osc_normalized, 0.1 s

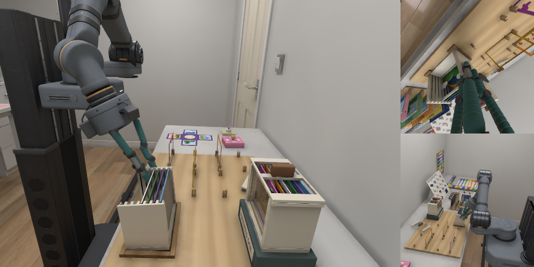R 363 -350 120, 45 0 -89, 1 100 0, 21. Base. Camera 472 -834 398, 3 94 -33, 100 -2 4

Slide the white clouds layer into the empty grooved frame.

[0.014, 0.002, -0.010, -0.004, 0.033, 0.002, 0.75, 0.000, 0.000, 0.000]
